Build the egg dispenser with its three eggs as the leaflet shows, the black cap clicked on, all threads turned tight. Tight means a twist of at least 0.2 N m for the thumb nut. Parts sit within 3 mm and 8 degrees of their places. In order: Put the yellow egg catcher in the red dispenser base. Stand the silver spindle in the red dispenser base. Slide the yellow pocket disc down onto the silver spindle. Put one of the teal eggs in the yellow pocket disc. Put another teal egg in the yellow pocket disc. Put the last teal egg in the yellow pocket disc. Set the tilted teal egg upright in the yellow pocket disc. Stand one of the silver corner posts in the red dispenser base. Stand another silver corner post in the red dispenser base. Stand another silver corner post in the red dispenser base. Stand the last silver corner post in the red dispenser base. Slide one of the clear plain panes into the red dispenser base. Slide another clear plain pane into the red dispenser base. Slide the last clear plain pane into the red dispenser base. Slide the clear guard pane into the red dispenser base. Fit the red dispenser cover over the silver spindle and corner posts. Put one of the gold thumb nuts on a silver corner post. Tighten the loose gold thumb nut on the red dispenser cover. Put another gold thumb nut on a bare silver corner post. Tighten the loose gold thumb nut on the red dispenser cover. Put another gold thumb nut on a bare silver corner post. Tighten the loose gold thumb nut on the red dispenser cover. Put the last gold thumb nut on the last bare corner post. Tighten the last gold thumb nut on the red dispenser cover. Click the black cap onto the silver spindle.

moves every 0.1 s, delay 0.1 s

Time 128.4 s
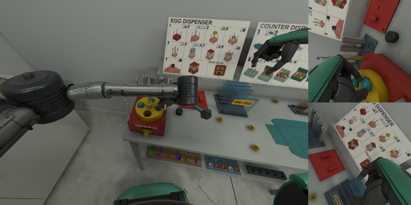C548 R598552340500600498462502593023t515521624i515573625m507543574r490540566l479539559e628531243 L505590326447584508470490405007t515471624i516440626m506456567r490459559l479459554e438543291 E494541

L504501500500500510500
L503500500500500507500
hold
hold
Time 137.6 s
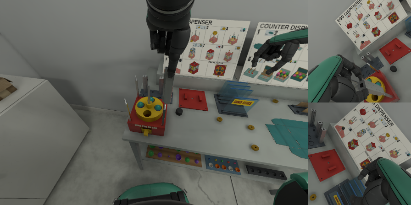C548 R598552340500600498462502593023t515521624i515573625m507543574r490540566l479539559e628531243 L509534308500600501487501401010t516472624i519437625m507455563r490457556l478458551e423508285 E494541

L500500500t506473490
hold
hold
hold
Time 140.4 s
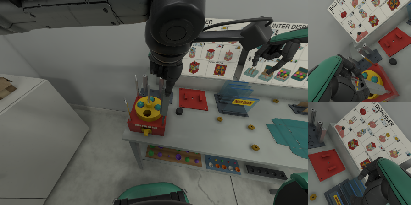C549 R598551340500600498462502593023t515521624i515573625m507543574r490540566l479539559e628531243 L508552309495600499490498400011t519472624i519438625m507455563r490457556l478458551e423512286 E494541

L500535500
L500530500e500511502
L500523499e500507501
L500515499t501479493i500522491
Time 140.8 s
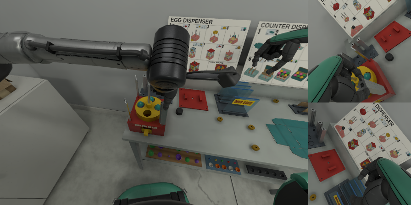C549 R598551340500600498462502593023t515521624i515573625m507543574r490540566l479539559e628531243 L508568309495600498490498400011t519472624i519437625m507455563r490457556l478458551e423519287 E494541

L500508499t500493498i499507498
Lt500501500i501500500
L499500499t500502500i502499500
Lt500502500i501499500
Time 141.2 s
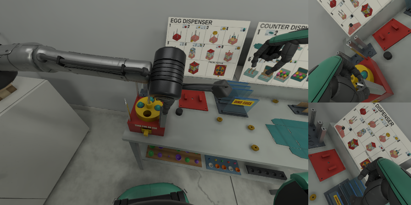C549 R598552340500600498462502593023t515521624i515573625m507543574r490540566l479539559e628531243 L508572309495600499490498400012t519473624i517436626m507455563r490457556l478458551e423521287 E494541

Lt500502500i501499500
Lt500505500i501495500m500501502r500501501l500501501
Lt498506500i499492499m500501506r500500503
Lt497505500i497493499m500502507r500501505l501502505
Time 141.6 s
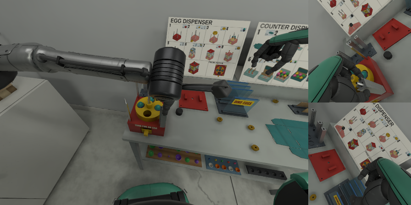C549 R598552340500600498462502593023t515521624i515573625m507543574r490540566l479539559e628531243 L508572309495600499490498400016t519476624i519433626m507455563r490457556l478459551e423521287 E494541

Lt497502500i497497500m500501507r500503505l501501504
Li498499500m500500506r500502505
Lt498500500r500501504l500500502
Li499500500
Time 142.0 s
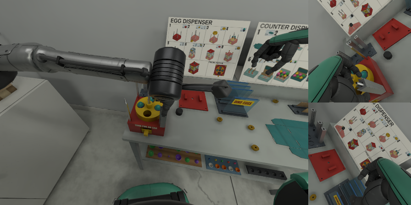C548 R598552340500600498462502593023t515521624i515573625m507543574r490540566l479539559e628531243 L508572309495600499490498400023t516480624i516426625m507457572r490460562l478460555e423521287 E494541

Lr500500502l500500502
Lr500500502
R499500500 L500498500l500500502
R491502504500502500500 L500490500
R481506508500504500500 L497481500l501500501
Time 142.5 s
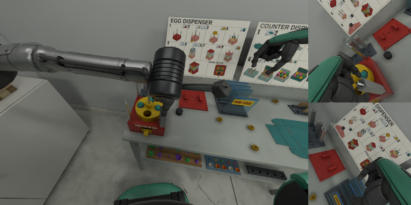C548 R598552340500600498462502593023t515521624i515573625m507543574r490540566l479539559e628531243 L508572309495600499490498400024t515480624i515426625m507457574r490460566l478460558e423521287 E494541

R469510513500505500500 L484477501l501500501
R460513517500507500500 L468479501
R453514520501508500500 L454485502500500499500e454497478
R450515520501508500500 L446491503
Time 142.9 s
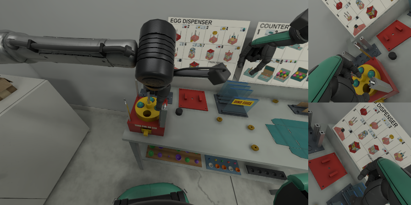C548 R588555344500600497468502595023t515521624i515573625m507543574r490540566l479539559e626529249 L504565309495600499490498400024t515480624i515426625m507457574r490460566l479461559e415518284 E494541

R449516521500509500500 L444493503500501499500
R450516521500509499500 L444493502
R451516521501509500500 L444494502
R451515521501508500500e476487539 L444494503500500500500e459507451
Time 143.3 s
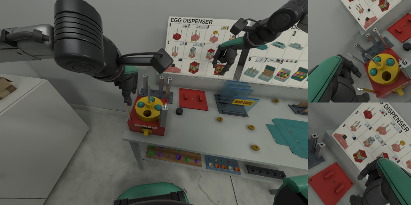C549 R564562354500600497482503598023t515521624i515573625m507543574r490540566l479539559e621524264 L479560310497600499490499401024t515480624i515426625m507457574r490460566l479461559e394520269 E494541

R451516521501508500500e471487540 L444494503e464507448
R451515521501509500500 L443493503500500499500e470509446
R450516521501509500500 L443494502e476509446
R451516521501509500500 L444494502500501500500
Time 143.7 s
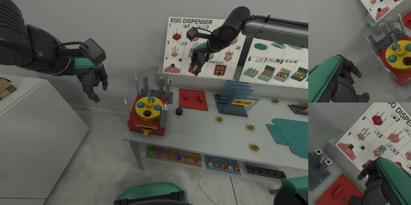C549 R543569363500600498494502600023t515521624i515573625m507543574r490540566l479539559e609519281 L455557310498600500489499401024t515480624i515426625m507457574r490460566l479461559e378524247 E494541

R451516522501509500500 L444493503
R452516521500509500500 L444494503500500500500
R454514520500508500500e451503527 L444494503500500499500
R460513518501507500500e454502521 L444494502
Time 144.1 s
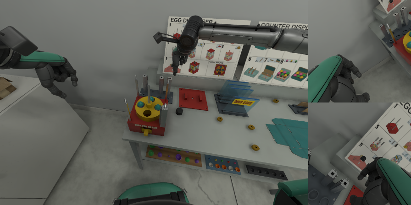C549 R522577371500600498506502600023t515521624i515573625m507543574r490540566l479539559e589519296 L431555311498600500488500401024t515480624i515426625m507457574r490460566l479461559e373527226 E494541

R473513512501505500500 L444494502
R487513506 L444494502500500500500
R497508502501501500500 L445493503
L446494503500501499500
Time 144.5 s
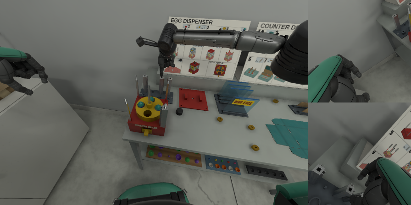C549 R509583376500600498514502599023t515521624i515573625m507543574r490540566l479539559e576521302 L407552312500600500488500401024t515480624i515426625m507457574r490460566l479461559e373529214 E494541

L448495502
L453495502
L465496501
L477497501
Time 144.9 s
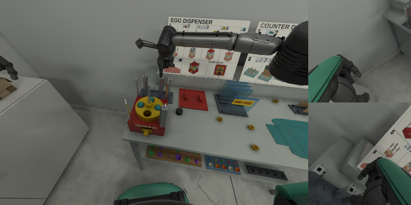C549 R509583376500600499514501599023t515521624i515573625m507543574r490540566l479539559e575521302 L385550312501600500487500401024t515480624i515426625m507457574r490460566l479461559e373530210 E494541

L489498500
L497499500
hold
R500500500
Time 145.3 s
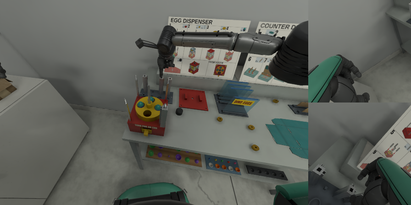C549 R509583376500600499514501599023t515521624i515573625m507543574r490540566l479539559e575521302 L379549313501600500487500401024t515480624i515426625m507457574r490460566l479461559e373529210 E494541

hold
hold
L501500500
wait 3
R500508499
